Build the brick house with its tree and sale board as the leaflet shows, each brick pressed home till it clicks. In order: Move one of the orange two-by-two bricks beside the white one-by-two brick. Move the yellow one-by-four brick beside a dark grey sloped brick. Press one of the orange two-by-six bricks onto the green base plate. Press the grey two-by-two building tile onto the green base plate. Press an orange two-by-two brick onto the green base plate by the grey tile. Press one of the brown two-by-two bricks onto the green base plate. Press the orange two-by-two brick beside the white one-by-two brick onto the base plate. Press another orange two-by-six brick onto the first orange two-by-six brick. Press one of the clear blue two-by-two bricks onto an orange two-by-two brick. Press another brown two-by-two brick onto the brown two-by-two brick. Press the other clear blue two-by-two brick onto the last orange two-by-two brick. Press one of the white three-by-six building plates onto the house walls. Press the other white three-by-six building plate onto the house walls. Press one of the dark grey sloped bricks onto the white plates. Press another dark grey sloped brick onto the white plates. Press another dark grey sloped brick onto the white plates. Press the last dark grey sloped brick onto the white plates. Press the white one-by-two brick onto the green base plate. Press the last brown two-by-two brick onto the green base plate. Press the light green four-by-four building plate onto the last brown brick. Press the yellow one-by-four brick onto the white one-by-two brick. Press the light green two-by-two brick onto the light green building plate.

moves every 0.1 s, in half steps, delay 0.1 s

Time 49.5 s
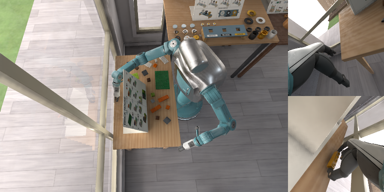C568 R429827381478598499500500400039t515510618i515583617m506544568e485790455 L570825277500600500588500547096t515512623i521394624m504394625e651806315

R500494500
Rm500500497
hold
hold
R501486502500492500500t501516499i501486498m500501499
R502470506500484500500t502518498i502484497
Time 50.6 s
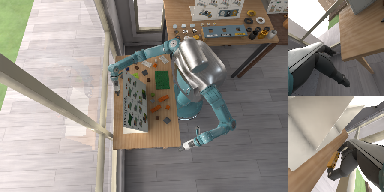C568 R430815391479598495525500403039t516510617i515582616m506545563e482785461 L570825277500600500588500547096t515512623i521394624m504394625e651806315

R523500631501458498500
R527508630501458498500
R531510630501458498500
R539510628502458499500
R548510624502458499500e530488581
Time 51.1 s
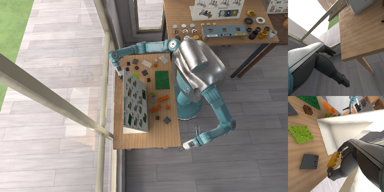C568 R437814424483598487559500419038t516510617i515582616m506545563e486784482 L570825277500600500588500547096t515512623i521394624m504394625e651806315

R557508619501458498500e535480586
R565508617501458498500e540470589
R573508611501458498500e546466587
R579506607501458498500
R583506602501458498500
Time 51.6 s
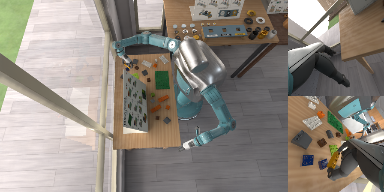C568 R452816455488598482585500447039t516510617i515582616m506545563e496779505 L570825277500600500588500547096t515512623i521394624m504394625e651806315

R587510599502456499500
R585516593502456499500
R579524584501458498500
R561534566501464498500
R544540546499470498500
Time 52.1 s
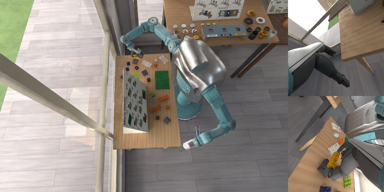C568 R474819479495598479598501482039t516510617i515582616m506545563e511758523 L570825277500600500588500547096t515512623i521394624m504394625e651806315

R524534527499478498500
R509524512502486499500t501518498
R503512503502492499500
hold
hold
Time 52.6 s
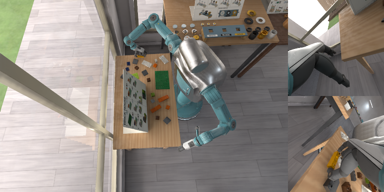C568 R480826486500598479600500500039t515510617i515582616m506545563e512754523 L570825277500600500588500547096t515512623i521394624m504394625e651806315

hold
R498508501500502500500
R498516501
R500516500
R500510500
R500506500
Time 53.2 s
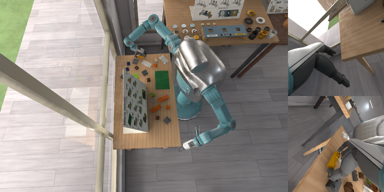C568 R480829486500598479600500500039t515510617i515582616m506545563e512755523 L570825277500600500588500547096t515512623i521394624m504394625e651806315

R500504500t500514499i501487498
Rt500505500i500496500
Rt500500501i500500501
Rt500499502i500501502
Rt500498504i500501504
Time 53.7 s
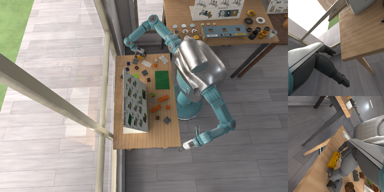C568 R480830486500598479600500500040t515509618i515583617m506545563e511756523 L570825277500600500588500547096t515512623i521394624m504394625e651806315

Rt500498505i500502505
Rt498499505i500502505
Rt499499503
Rt501498502
R499506498500500500500t503497501
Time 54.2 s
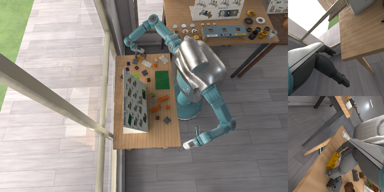C568 R480829486500598479600500500044t514507624i515587623m506545563e512755523 L570825277500600500588500547096t515512623i521394624m504394625e651806315

Rt502497500
R500506500t501496500
hold
Rt501495500
R500502500
R500494500t501495499
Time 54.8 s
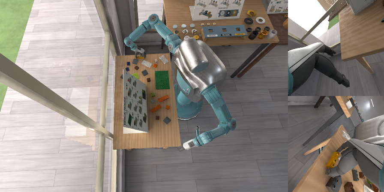C568 R480829486499598479600501500044t515506625i515587624m506545563e512755523 L570825277500600500588500547096t515512623i521394624m504394625e651806315

R499480498499502498500
R503466495501506498500t499500499i500501500m500499503
R507454481502510499500t499504496i500497491m500499511
R512444461504514499500t499510490i501491484
R518448437504518499500t500512484i501491486
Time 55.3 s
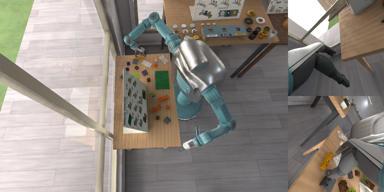C568 R481821483498598481600500494043t515505622i515583619m506543570e512750524 L570825277500600500588500547096t515512623i521394624m504394625e651806315

R524462413504520499500t501511486i501491492
R529478401504520499500t501510492i501490498
R529492399504522499500t501509497i501494499
R526500410502520499500t501505499i501495500
R521502426501518498500i500497500e480564479
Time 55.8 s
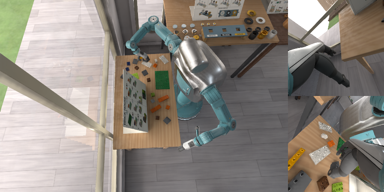C568 R488814460496599486597501476019t517522607i517570608m506544574e510758523 L570825277500600500588500547096t515512623i521394624m504394625e651806315

R516504446501514498500
R510504466500510500500t500501500
R504502484t500503500
Rt500501499i501498499
R499500498499500498500t500503499i501496498m500500498
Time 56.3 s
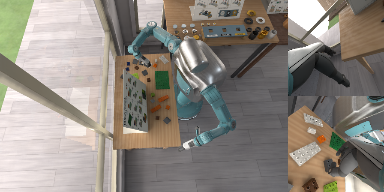C568 R491815450495599487595501468015t517525606i517567608m506544574e507769519 L570825277500600500588500547096t515512623i521394624m504394625e651806315

R500500500t500501500i500499500m500500501
Rt500503500i500498500m500500499
Rt500501501i499502501m500500501
hold
R500498500 L500498500
R500492500e502496499 L500490500e504490499
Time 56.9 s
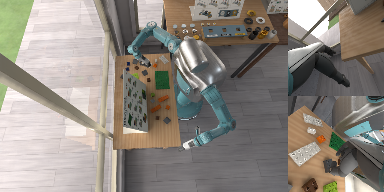C568 R491814450496599487595500467012t517528607i517566608m506544574e507769519 L570825277500600500588500547096t515512623i521394624m504394625e651806315

R500480500501500502500e504492499 L500480500e505476497
R502470501e508488498 L500470500e505466497
R502464501e507484496 L500462500e505460497
R500456500e507478494 L500454500e507452496
R500446500e504474493 L502446499499500502500e509448494
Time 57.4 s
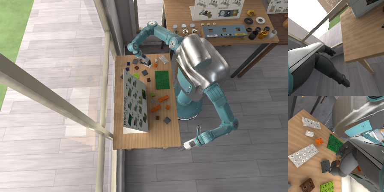C568 R491807450495599487595501467012t517528607i517566608m506544574e508767518 L570817277500600500588500547096t515512623i521394624m504394625e651799314

R500446500e504474493 L500446500e506450492
R500452500e504474493 L501452502500500500500e502454493
R500454500e505472495 L500454500e502454493
R500458500e507472494 L500458500e503456495
R500458500e505470495 L500458500e503456497
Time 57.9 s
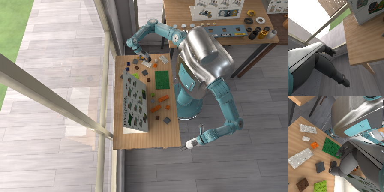C568 R491794450495599487595501467012t517528607i517566608m506544574e509759516 L570804277500600500588500547096t515512623i521394624m504394625e653786312

R500460500e507470494 L500460500e503456497
R500458500e505468495 L500458500e503456497
R499460498e505468495 L500460500e501458498
R500460500e505468495 L499460498e501458498
R500462500e507468494 L500462500e502458499
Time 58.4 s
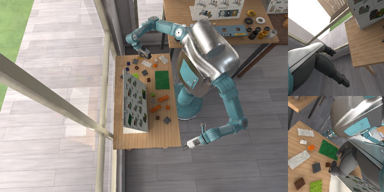C568 R491783450495599487595501467012t517528607i517566608m506544574e510751514 L570793277500600500588500547096t515512623i521394624m504394625e653775311

R500460500e507466494 L500458500e504454499
R500458500e505464495 L500456500e503452497
R500456500e505464495 L500456500e503454495
R500460500e505466495 L500460500e501458498
R499460498e505466495 L500462500e502458499
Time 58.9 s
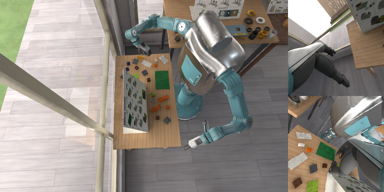C568 R491772450495599487595501467012t517528607i517566608m506544574e511742513 L570782277500600500588500547096t515512623i521394624m504394625e654763311

R500460500e505464495 L500462500e502456499
R500458500e505462495 L500458500e501454498
R500460500e505462495 L500458500e501454498
R498458499e503462495 L500456500e501454498
R498460501e503464495 L500460500e501454498
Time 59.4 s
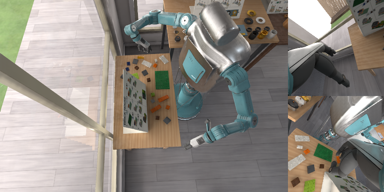C568 R491761450495599487595501468012t517528607i517566608m506544574e512733511 L570771277500600500588500547096t515512623i521394624m504394625e655751310

R500462500e505466495 L500462500e501456498
R500466500e505468495 L500468500e502458499
R500474500e505470495 L500474500500500500500e502462501
R500486500e505482497 L500486500e501474502
hold
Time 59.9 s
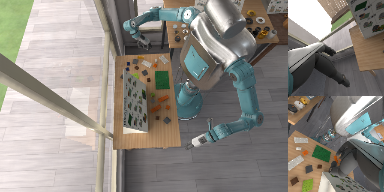C568 R491752450495599487595501468012t517528607i517566608m506544574e514724510 L570762277500600500588500547096t515512623i521394624m504394625e655740310

L498500501502500499500
hold
hold
hold
R500498500
B502504500
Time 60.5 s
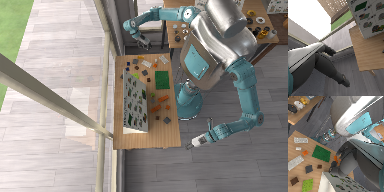C568 R491752450495599487595501467012t517528607i517566608m506544574e514723510 L570762277500600501588499547096t515512623i521394624m504394625e655738310

B507516499
B513530498
L502504491500500500500 B519541498
B522547498
B521547498
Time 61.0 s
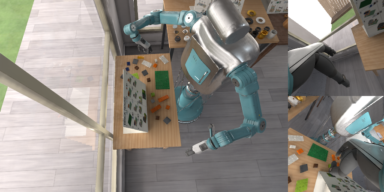C568 R492752438495599487594501467012t517528607i517566608m506544574e515723497 L570762264500600500589500546096t515512623i521394624m504394625e656738297

B518541498
B514531498
B508517499
hold
hold
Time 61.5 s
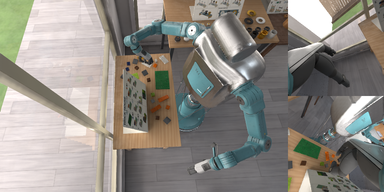C568 R493752416495599488594501466012t517528607i517566608m506544574e517723476 L571763242500600501589499546096t515512623i521394624m504394625e656738275

hold
hold
hold
hold
hold
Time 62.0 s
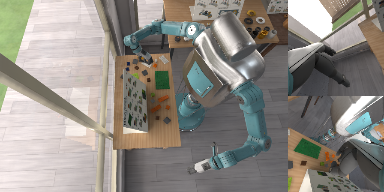C568 R493752417495599487594501466012t517528607i517566608m506544574e517723477 L570762243500600500589500546096t515512623i521394624m504394625e656738276

hold
hold
hold
R504510491500504500500e499496502
R506520478502508499500e497492503
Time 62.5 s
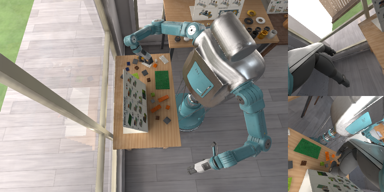C568 R493752417495599487594501466012t517528607i517566608m506544574e517723477 L570762243500600500589500546096t515512623i521394624m504394625e656738276

R510534462504512499500e495494497
R515548448504516499500e496508486
R521568430503518497500e499530471
R523580417501520498500
R524586411501520498500
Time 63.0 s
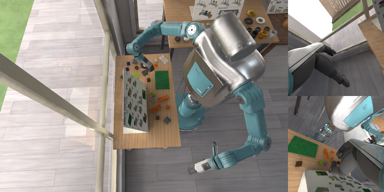C568 R496763406495599491590501456012t517528607i517566608m506544574e516725473 L570762243500600500589500546096t515512623i521394624m504394625e656738276

R526586410504520499500
R526588410504520499500e514562436
R526588410501522498500
R526588410501522498500
R524588413502520499500
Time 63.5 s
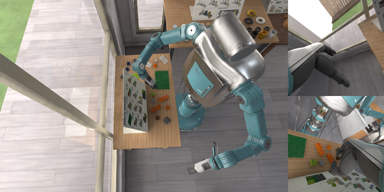C568 R503786382496600495580500440012t517528607i517566608m506544574e518740457 L570762243500600500589500546096t515512623i521394624m504394625e656738276

R524590413502520499500
R523590415503520497500
R522590420503520497500
R520586426501520498500
R517576441502518499500
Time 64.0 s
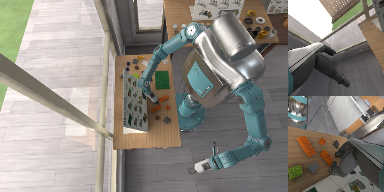C568 R509810360499600499568500426012t517528607i517566608m506544574e523750437 L570762243500600500589500546096t515512623i521394624m504394625e656738276

R512562460500516500500
R506542478500512500500
R502526491500508500500
R501512496
hold
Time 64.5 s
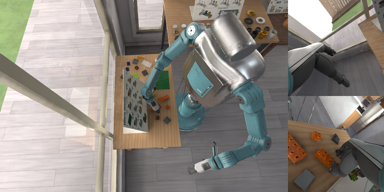C568 R512824350500600500558500419012t517528607i517566608m506544574e528753426 L570762243500600500589500546096t515512623i521394624m504394625e656738276

hold
hold
R507502511
R513508517
R510518516
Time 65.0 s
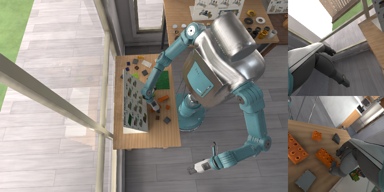C568 R513825351500600500558500418012t517528607i517566608m506544574e529754427 L570762243500600500589500546096t515512623i521394624m504394625e656738276

R503522505
R502518499
R500510500t500503500i500497500
Rt501505500i501495500
hold
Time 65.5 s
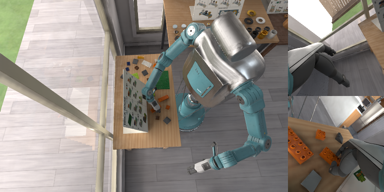C568 R514829352500600500558500418010t517529607i518565607m506544574e530755427 L570762243500600500589500546096t515512623i521394624m504394625e656738276

Rt500499500i500495501
R500502500t500499499i500499500
Rt500502498i501497498m500500498
Rt500507497i501496497m500500497
Rt500506498m500500497
R500500500t499504498i500496498m500500497
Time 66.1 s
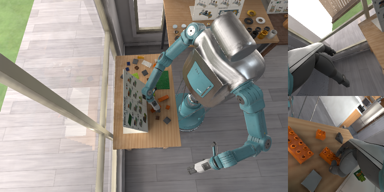C568 R514829353500600500558500418008t518530606i518562607m506544572e530755427 L570762243500600500589500546096t515512623i521394624m504394625e656738276

R500496500t500504498m500500497
R500486500500498500500m500500497
R500466506500490500500t500501499i500498499m500500497
R500446516500480500500m500500497
R504438546500468500500m500500497
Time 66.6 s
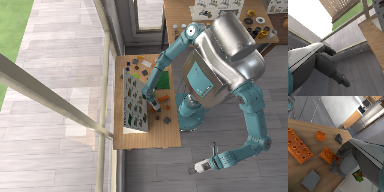C568 R514825353500600500560500420007t518531606i518563607m506544568e529754429 L570762243500600500589500546096t515512623i521394624m504394625e656738276

R507442579499458498500t500502499i501497499m500501498
R509464609501450498500m500501498
R510486628501446498500t500503498i501496498m500501498
R512498636501446498500t500504498i501495498
R512502638500446500500i501494497
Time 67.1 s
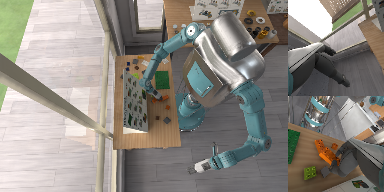C568 R516814375500600500586500449008t518531606i518563607m506545564e525750445 L570762243500600500589500546096t515512623i521394624m504394625e656738276

R511508632500446500500t500505497
R510518622501448498500t500507497i501492497
R508534591501452498500
R505546559502460499500
R503542528502472499500
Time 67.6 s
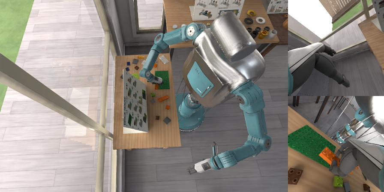C568 R518818407500600499600500493008t518531606i518562608m507545563e525745462 L570762243500600500589500546096t515512623i521394624m504394625e656738276

R501528510502482499500
Rt500506498i501493497
R500504500t500503499i501495498
Ri501496498
R500500500500500500500m500500501
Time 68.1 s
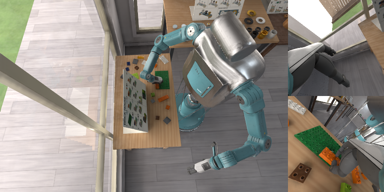C568 R519824411500600500600500508008t518531607i518562608m507545563e525746460 L570762243500600500589500546096t515512623i521394624m504394625e656738276

hold
R502502501m500499502
R505506503500504500500
R505508505
R503508503
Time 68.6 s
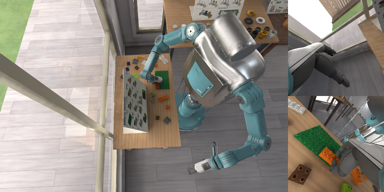C568 R519825411500600500600500506007t518530607i518562608m507544565e525746460 L570762243500600500589500546096t515512623i521394624m504394625e656738276

R501508502500502500500
R502506499
R501508498
R502514499t500504498i501495498
R501520502t500505498i501494498m500501499
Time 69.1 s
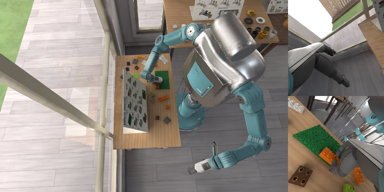C568 R520826411500600500600500505007t518531606i518562607m507544565e526747460 L571762243500600500589500546096t515512623i521394624m504394625e656738276

R501524502m500501498
R501528504t500506498i501493498
R503532503t500507498i501492498
R503534503
Ri501491499
hold
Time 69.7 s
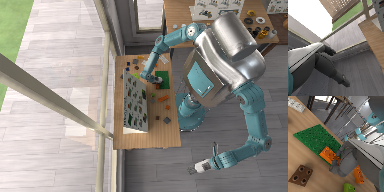C568 R519827411500600500600500505008t518531605i518564605m507545563e526747459 L571762243500600500589500546096t515512623i521394624m504394625e656738276

hold
R502514501
R504498499
R502496499
R501500498
Rt501506498i501494498m500500499
R499502498t501505498i501496498
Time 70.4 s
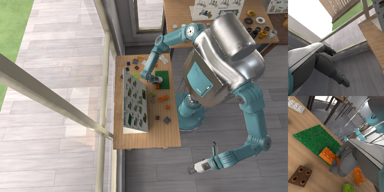C568 R520826411500600500600500505008t518530607i518562608m507545563e526747460 L570762243500600500589500546096t515512623i521394624m504394625e656738276

hold
Ri501495498m500500501
hold
Rt500506497i501494497
Rt500507497i501493497
Rt500508496i501492496m500500499
R500500500
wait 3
R502500499
R502502499
hold
hold
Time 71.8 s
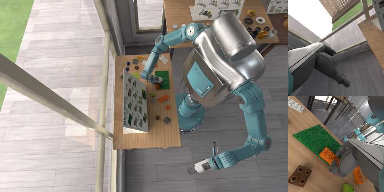C568 R520826411500600500600500505008t517531607i518562608m507545562e526747460 L570762243500600500589500546096t515512623i521394624m504394625e656738276

R500500500
hold
hold
R502500499
hold
hold
R500502500
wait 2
R501510502
R501516502
R501522504
R501526504
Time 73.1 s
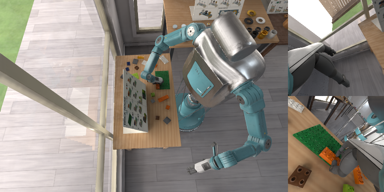C568 R520827411500600500600500505008t517531606i518563607m507545562e526747459 L571762243500600500589500546096t515512623i521394624m504394625e656738276

R502530506
R502532506
R502532506
hold
hold
